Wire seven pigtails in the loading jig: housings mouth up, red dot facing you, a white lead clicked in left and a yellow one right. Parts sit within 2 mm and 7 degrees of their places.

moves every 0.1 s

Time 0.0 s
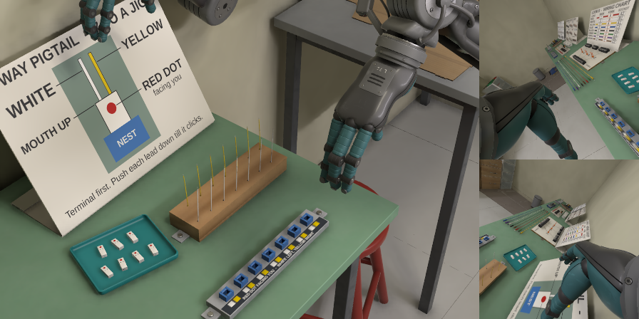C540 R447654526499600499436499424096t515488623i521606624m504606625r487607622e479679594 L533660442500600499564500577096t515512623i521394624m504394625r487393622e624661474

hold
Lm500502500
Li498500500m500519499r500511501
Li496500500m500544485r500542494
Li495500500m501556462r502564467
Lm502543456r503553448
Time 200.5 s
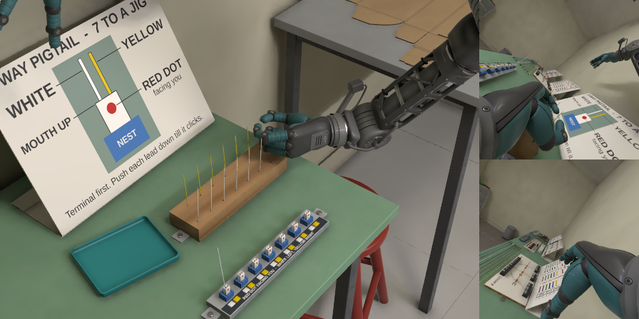C540 R418632475472591469439458433096t515488623i521606624m504606625r487607622e468654576 L502711527408501538538513592006t517469607i518438608m506457574r490460566e599643511

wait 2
Lt500495500i501505500
hold
Li500505500
Li500505500
Lt500499500i500505500
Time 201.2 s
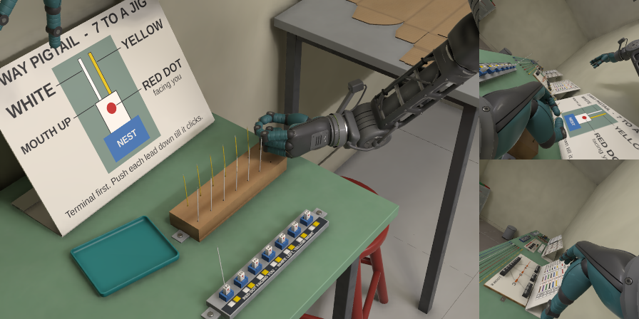C540 R418632475472591469439458433096t515488623i521606624m504606625r487607622e468654576 L502711527408500538538513592000t518464607i518444608m506457574r490460566e599643511

Lt500504500i501505500
Lt500501499i500502499
Lt501497498i501504498m500500498r500500498
Lt500496500i500502499m500500501r500500501
Lt500496500i500502500r500500501
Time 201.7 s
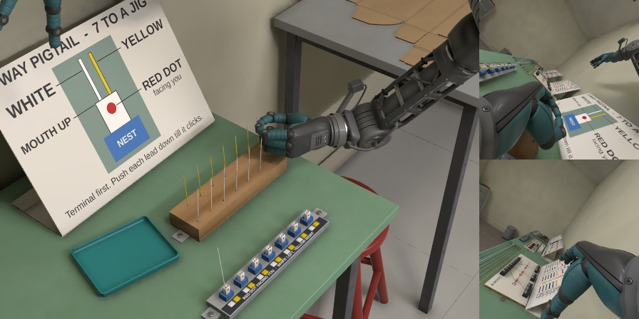C540 R418632475472591469439458433096t515488623i521606624m504606625r487607622e468654576 L502711527408500538538513592000t518462606i519449607m507457573r490460565e599643511

Lt500497501
Lt500496500
Lt500496500
Lt500499499i500502499
Lt500498498i501505498m500500498r500500498
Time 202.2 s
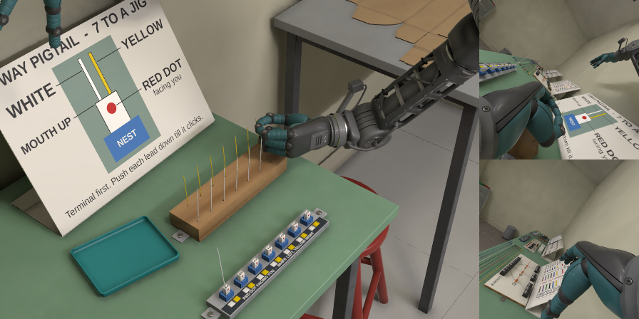C540 R418632475472591469439458433096t515488623i521606624m504606625r487607622e468654576 L502711527408500538538513592000t518459606i519449608m507457574r490460566e599643511

Li501505497m500500497r500500497
Lt500497498m500500497
Lt500496498m500500497r500500497
Lm500500497r500500497
Lm500500497
Lm500500497r500499497
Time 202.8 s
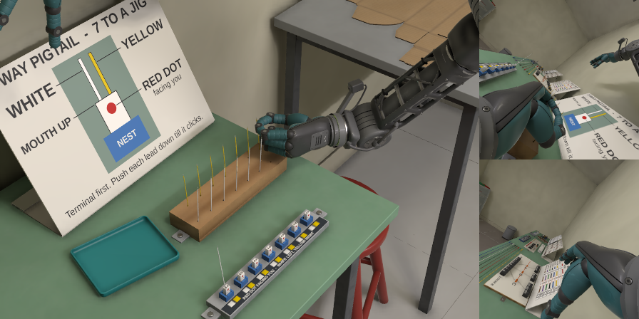C540 R418632475472591469439458433096t515488623i521606624m504606625r487607622e468654576 L502711527408500538538513592000t518460606i519450608m507457569r490460561e599643511

L500499500
L500494500m500499498
L500488500
L501481500
L502478499
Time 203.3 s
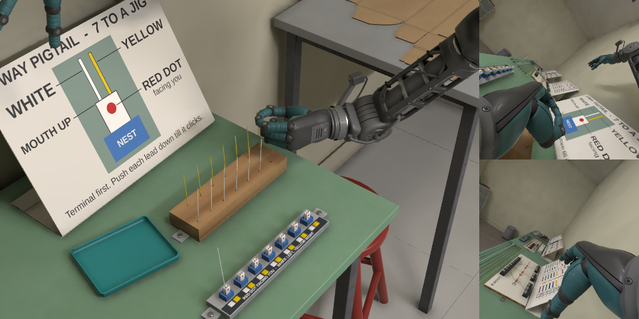C540 R418632475472591469439458433096t515488623i521606624m504606625r487607622e468654576 L502705527408501539538513592000t518460606i519450608m507456566r490459559e603641511

L504481498500500501500
L507486496
L517492493e517495484
L527496486e520494477
L526500473
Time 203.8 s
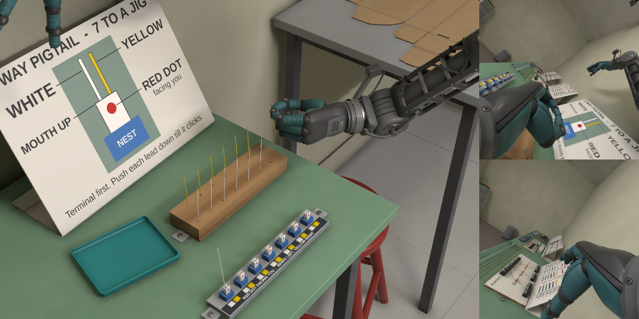C540 R418632475472591469439458433096t515488623i521606624m504606625r487607622e468654576 L510700523408500539538513591000t518460606i519450608m507456566r490459559e611637506

L515500460500500500500
L499500450
L490499446
L485500445
L484500445
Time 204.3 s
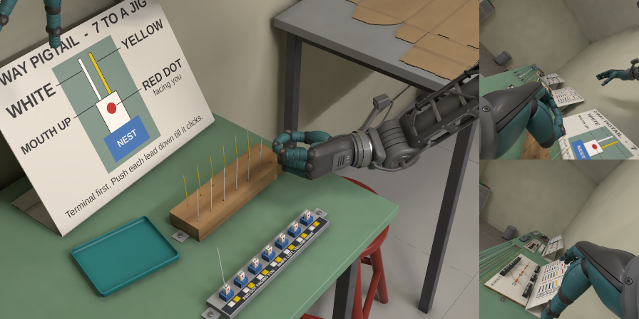C540 R418633475472591469439458433096t515488623i521606624m504606625r487607622e468654576 L507700497408500539539513591000t518460606i519450608m507456566r490459559e615637493

L484500444500500499500
L485500444
L485500445
L484500445
L484500445
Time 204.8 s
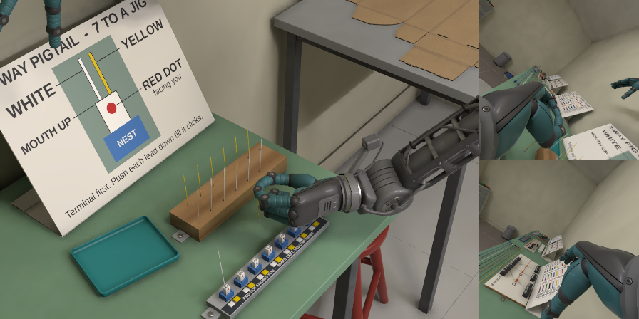C540 R418633475472591469439458433096t515488623i521606624m504606625r487607622e468654576 L499700469408501539539513591000t518460606i519450608m507456566r490459559e612640479

L485500445
L485500447
L484501450499499499500
L482501463
L482502478
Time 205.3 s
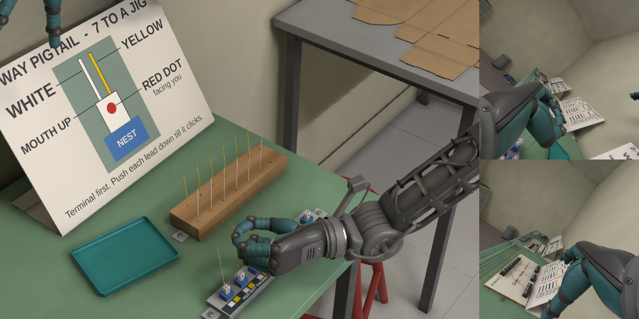C540 R418632475472591469439458433096t515488623i521606624m504606625r487607622e468654576 L490700446408502538538514591000t518460606i519450608m507456566r490459559e605643466

L488502492
L495500498500500500500
hold
L501500500
hold
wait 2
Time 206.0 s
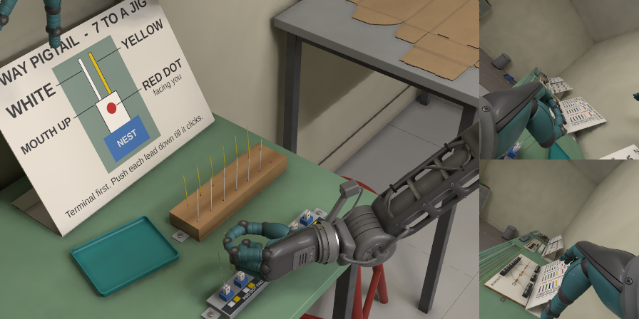C540 R418632475472591469439458433096t515488623i521606624m504606625r487607622e468654576 L488700445408502538538513591000t518460606i519450608m507456566r490459559e603644465

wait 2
L497503494
L495505489
L494504488
L496503492
L499503497
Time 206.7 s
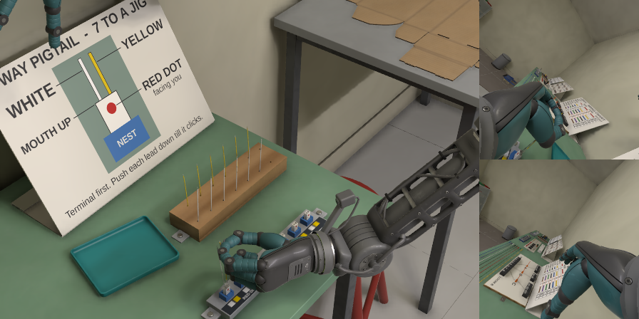C540 R418632475472591469439458433096t515488623i521606624m504606625r487607622e468654576 L486702441408502538538514591000t518460606i519450608m507456566r490459559e599645463

L500502499
L500502500
hold
L500501501
L501501501
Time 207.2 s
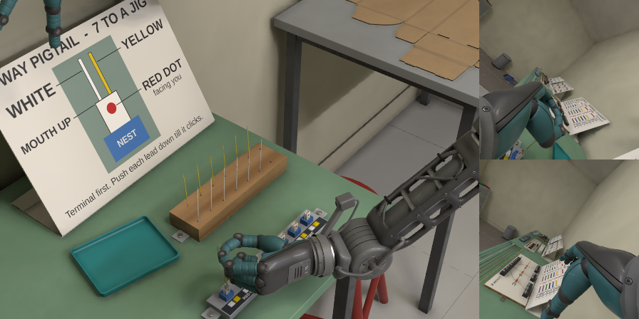C540 R418632475472591469439458433096t515488623i521606624m504606625r487607622e468654576 L486703440408502538538513591000t518460606i519450608m507456566r490459559e599645463

L501502501
hold
hold
L500501500
hold
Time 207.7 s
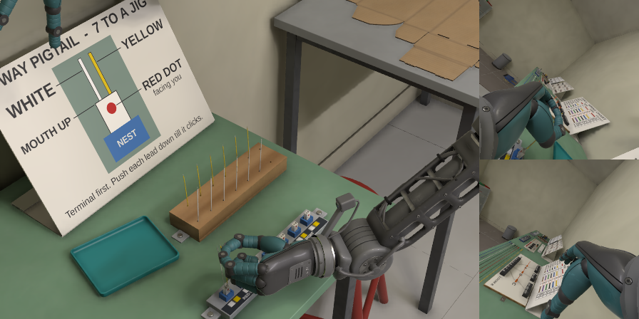C540 R418632475472591469439458433096t515488623i521606624m504606625r487607622e468654576 L486703441408502538538513591000t518460606i519450608m507456566r490459559e599645463

hold
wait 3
L500502500
L500504500
L499506500
L500505500
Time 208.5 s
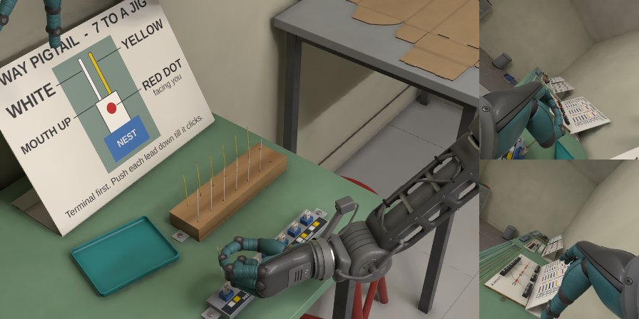C540 R418632475472591469439458433096t515488623i521606624m504606625r487607622e468654576 L486705441408502538538513591000t518460606i519450608m507456566r490459559e597646463

L500503500
hold
hold
hold
hold
L500501499
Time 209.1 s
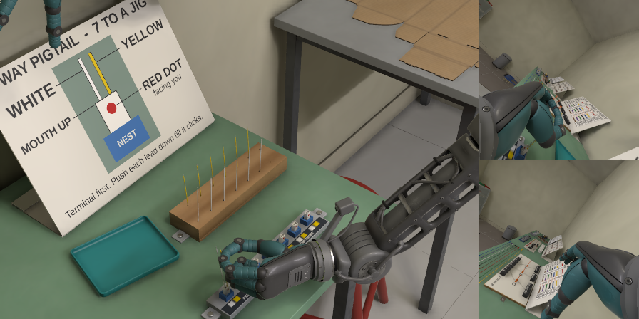C540 R418632475472591469439458433096t515488623i521606624m504606625r487607622e468654576 L486706441408502538538513591000t518460606i519450608m507456566r490459559e597646463

L500502500
hold
hold
hold
hold
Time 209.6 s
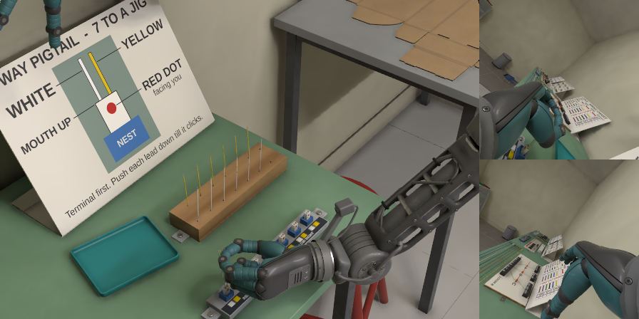C540 R418632475472591469439458433096t515488623i521606624m504606625r487607622e468654576 L486706441408502538538513591000t518460606i519450608m507456566r490459559e597646463

hold
L500500500t500498499i500502499
Lt499500500i500501500
Lt500502500i500498500
L502499499t500505500i499495500
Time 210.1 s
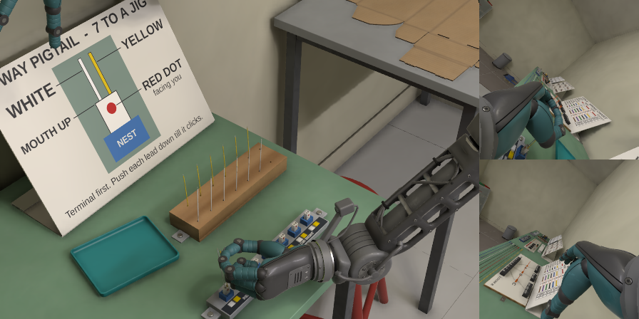C540 R418633475472591469439458433096t515488623i521606624m504606625r487607622e468654576 L486706441408502538538513591000t518460606i519450608m507456566r490459559e597646463

L509497498499501500500t500511501i498487500m500500502r500500502
L516493498497502499500t500507501i499489500r500501504
L516487505489506496500t500503500i499493500r500501505
L510482515480510493500m499501505r500501504
L503481523475514492500r500500503
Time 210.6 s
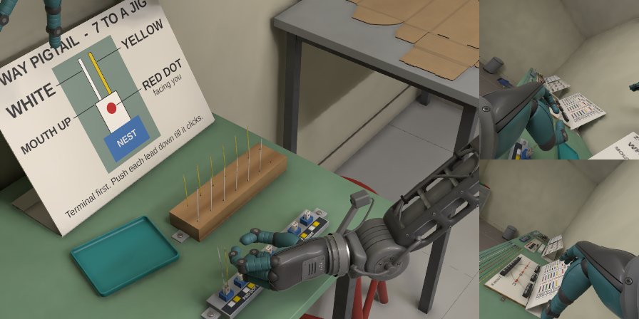C540 R418632475472591469439458433096t515488623i521606624m504606625r487607622e468654576 L492702443411513544546524585006t518468607i518437608m507456569r490460564e604641460

L498483527473515491500m500500505
L491489528472515491500m500500502
L485496528471515491500m500500502r500500501
L480505525472516491500m500500501
L478511522472516490500
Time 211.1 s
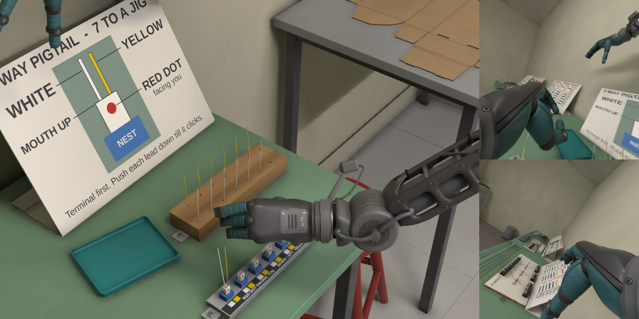C540 R418633475472591469439458433096t515488623i521606624m504606625r487607622e468654576 L488699457429549550570550551006t518468606i518437608m506457574r490460566e608635452

L478516516472515490500
L477519512472515490500
L477522510472515490500
L478522506473515491500
L481520497478512493500
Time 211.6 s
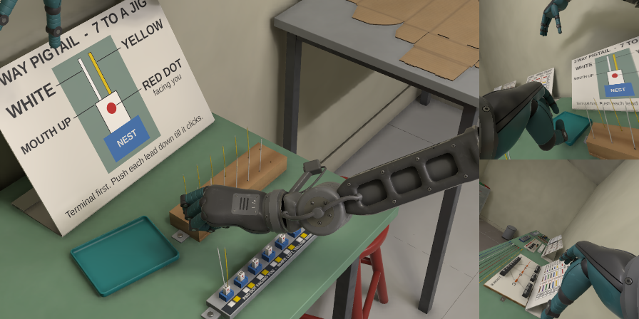C540 R418632475472591469439458433096t515488623i521606624m504606625r487607622e468654576 L477711463451580533586551504006t518468606i518437608m506457574r490460566e596636441

L484516485484509494500
L488511476
L492505474497502499500
L497502483
hold
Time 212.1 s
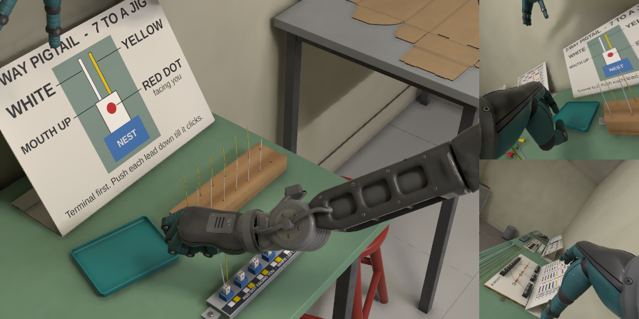C540 R418632475472591469439458433096t515488623i521606624m504606625r487607622e468654576 L472716453457587525588547490006t518468606i518437608m506457574r490460566e586634432

hold
hold
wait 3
L499505500
L498509500
L499508500
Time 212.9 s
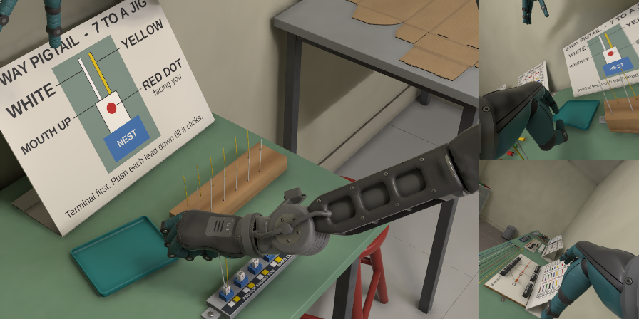C540 R418633475472591469439458433096t515488623i521606624m504606625r487607622e468654576 L471717453457587525588547490006t518468606i518437608m506457574r490460566e585635433

L500503500
hold
hold
hold
hold
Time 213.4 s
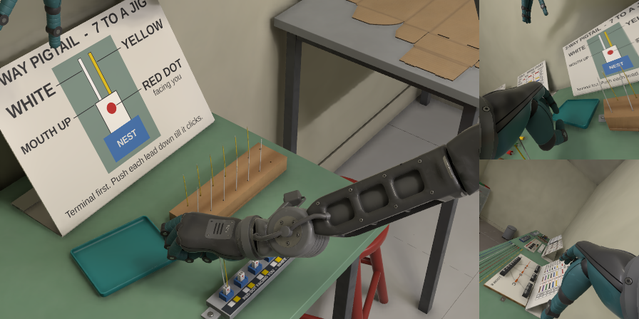C540 R418632475472591469439458433096t515488623i521606624m504606625r487607622e468654576 L471718453457587525588547490006t518468606i518437608m506457574r490460566e585635434

hold
L500502500
L501505499
L502506499
L503506500500500502500
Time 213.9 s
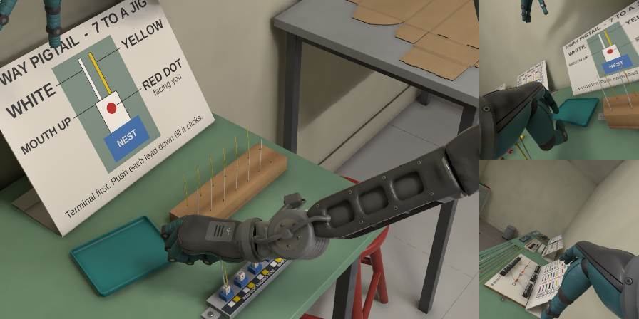C540 R418632475472591469439458433096t515488623i521606624m504606625r487607622e468654576 L471719452457587525588547490006t518468606i518437608m506457574r490460566e584636434

L504507500
L504509501501500502500
L505511500
L507514501501499500500
L510518501501500497500
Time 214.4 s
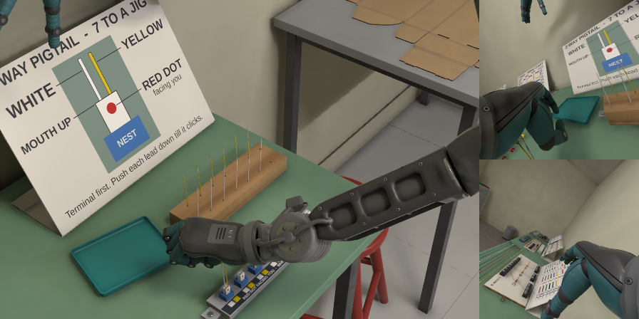C540 R418632475472591469439458433096t515488623i521606624m504606625r487607622e468654576 L472720451457587523588547489006t518468606i518437608m506457574r490460566e585636435

L511522502501500494500
L511523501501500492500
L511522503502500492500
L509520504503500496500
L506518505504501500500
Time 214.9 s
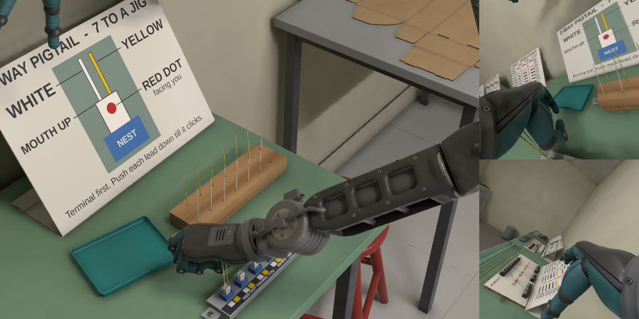C540 R418632475472591469439458433096t515488623i521606624m504606625r487607622e468654576 L476723450471594518594531488006t518468606i518437608m506457574r490460566e581630426

hold
hold
hold
hold
L498504506506500508500
L492494507507500512500
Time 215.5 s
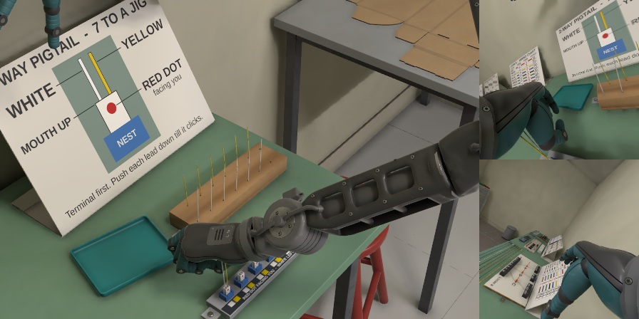C540 R418632475472591469439458433096t515488623i521606624m504606625r487607622e468654576 L476723450471594518594531488006t518468606i518437608m506457574r490460566e581630426

L489486508507500514500
L489482505505500513500
L493483503503500509500
L498489506
L503493518
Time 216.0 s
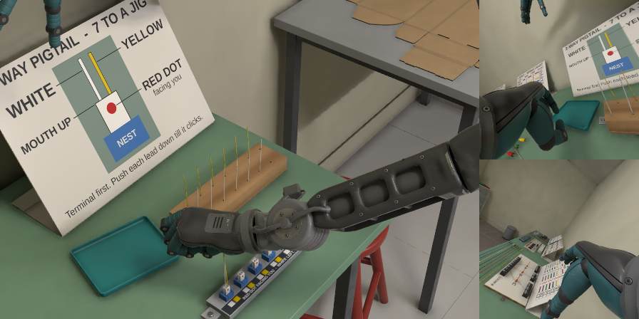C540 R418632475472591469439458433096t515488623i521606624m504606625r487607622e468654576 L471716453458587524588546490006t518468606i518437608m506457574r490460566e585634432

L507495531503499501500
L515497539511495504500
L521498538520490507500
L527500536527486509500e535519563
L528500533529484510500
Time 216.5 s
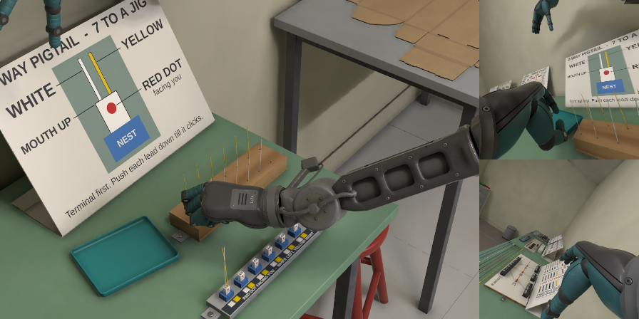C540 R418632475472591469439458433096t515488623i521606624m504606625r487607622e468654576 L479713471448576538584552512006t518468606i518437608m506457574r490460566e598640449

L529501533530484510500
L529500533529484511500
L528500534529484511500
L527500536530484510500
L527501537530485510500
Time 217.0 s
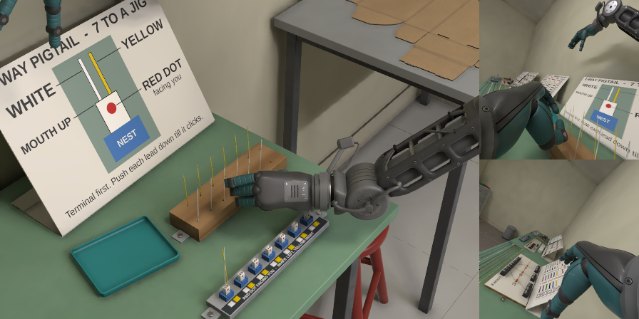C540 R418632475472591469439458433096t515488623i521606624m504606625r487607622e468654576 L493712489425541552566546560006t518468606i518437608m506457574r490460566e608643477

L527501536529485510500
L527501537529485510500
L524500536528485510500
L515500532522488508500
L504500525514493505500
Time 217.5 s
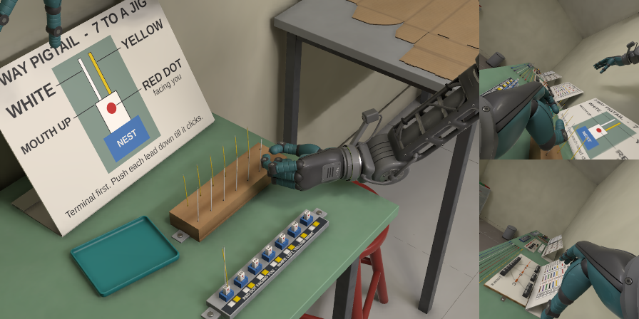C540 R418633475472591469439458433096t515488623i521606624m504606625r487607622e468654576 L505711506409504541541517589006t518468606i518437608m506457574r490460566e606643497

L492500516506497502500
L486500510
L488500505
hold
L500500500
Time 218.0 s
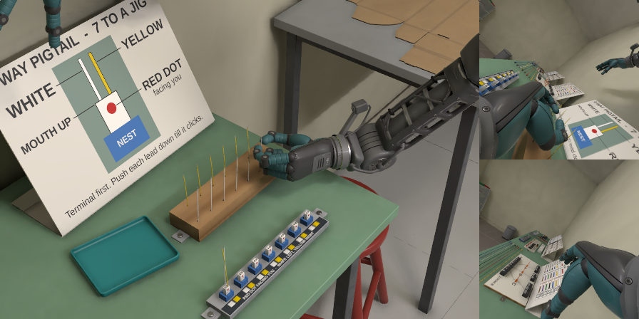C540 R418632475472591469439458433096t515488623i521606624m504606625r487607622e468654576 L501710511408500539538513591006t518468606i518437608m506457574r490460566e603644501

hold
hold
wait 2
L499500499
L498500499
hold
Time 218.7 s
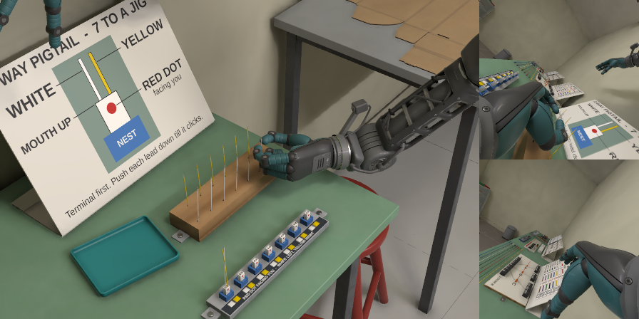C540 R418632475472591469439458433096t515488623i521606624m504606625r487607622e468654576 L501710511408500539538513591006t518468606i518437608m506457574r490460566e603644501

L499500500
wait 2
Lt500496500i501505500
hold
Lt500496500i501505500
Li501505500
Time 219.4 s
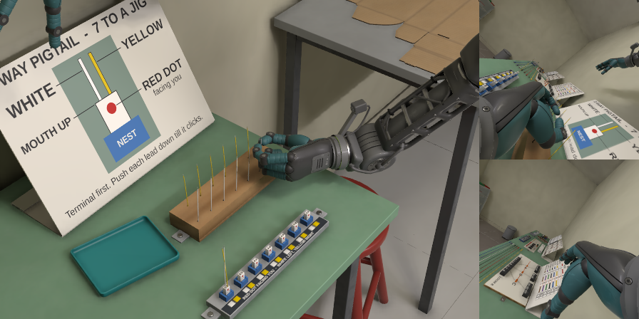C540 R418632475472591469439458433096t515488623i521606624m504606625r487607622e468654576 L501710511408500539538513591000t518464606i519442608m506457574r490460566e602644501

Li500505500
Lt500504500i500505500
Lt500502499i500501499
Lt500498498i501503498m500500498r500500498
Lt500496500i501502500m499500500r499500500
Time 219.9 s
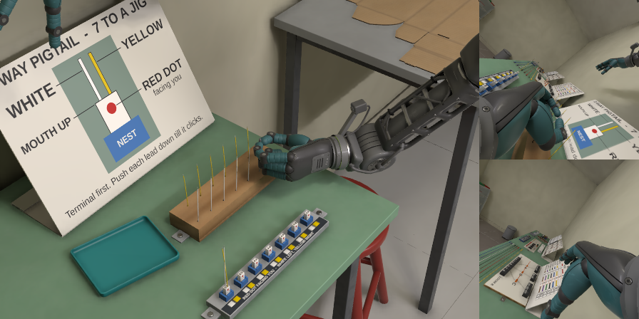C540 R418632475472591469439458433096t515488623i521606624m504606625r487607622e468654576 L501710511408500539538513591000t518465606i519447607m506457574r490460566e603644501

Lt500496501i500502501r500500501
Lt500497501m500500501r500500501
Lt500496500
Lt500495500
Lt500499499i500503498
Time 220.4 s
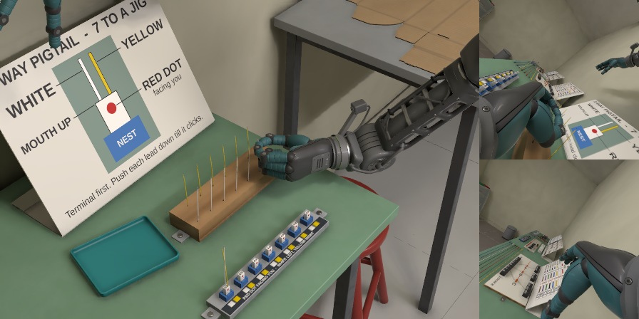C540 R418632475472591469439458433096t515488623i521606624m504606625r487607622e468654576 L501710511408500539538513591000t518459607i519448608m506457574r490460566e603644501

Lt500498498i501505497m500500498r500500498
Lm500500497r500500497
Lt500496498m500500497
Lm500500497r500500497
Lm500500497r500500497
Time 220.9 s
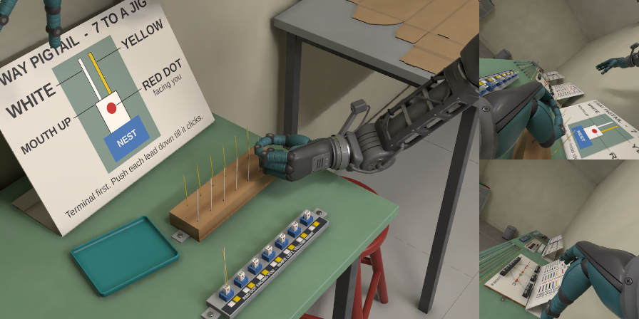C540 R418632475472591469439458433096t515488623i521606624m504606625r487607622e468654576 L501710511408500539538513591000t518460606i520449608m506457570r490460562e603644501

Lm500500497
Lm500500497r500500497
L500499500
L500494500m500500497r500499497
L500488500
L501482499
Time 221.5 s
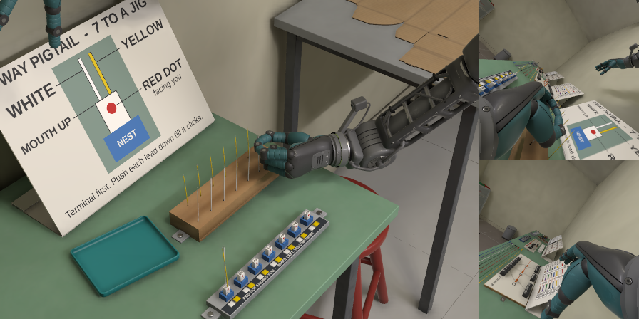C540 R418632475472591469439458433096t515488623i521606624m504606625r487607622e468654576 L501708511408500539539513591000t518460606i520449608m506457565r490459558e604643501

L502478499m500499498r500499499
L504480498
L506485496
L507492486
L506497475
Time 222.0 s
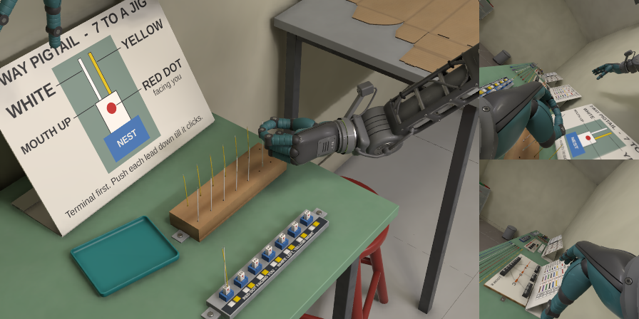C540 R418633475472591469439458433096t515488623i521606624m504606625r487607622e468654576 L503700509408501539539513591000t518460606i520449608m506456563r490458557e612638500

L501499462500500499500
L495500454
L492500449499499498500
L492500449
L492500449499500498500
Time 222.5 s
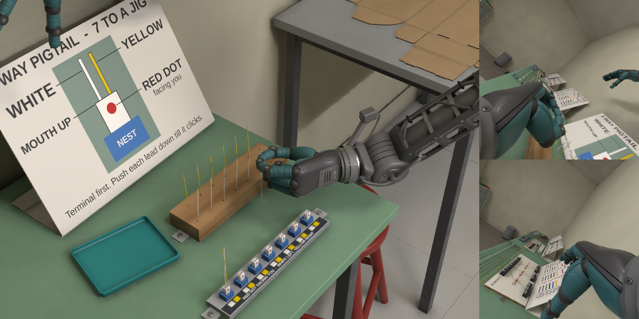C540 R418632475472591469439458433096t515488623i521606624m504606625r487607622e468654576 L501700486408503538538513591000t518460606i520449608m506456563r490458557e613639489

L492500449499500498500
L491499449499499498500
L492500450499499498500
L492500453499500498500
L491500456499500498500
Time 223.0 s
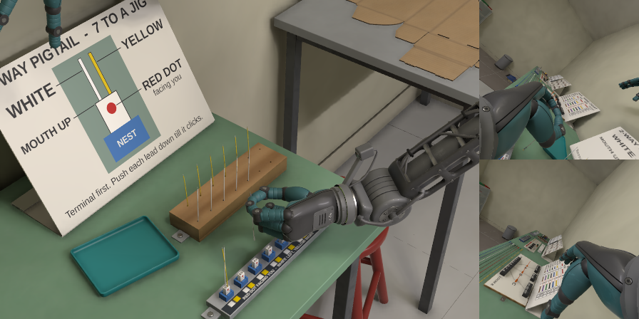C540 R418632475472591469439458433096t515488623i521606624m504606625r487607622e468654576 L496700461408507538539514591000t518460606i520449608m506456563r490458557e611640475

L487501469
L485502482500499499500
L489502494
hold
hold
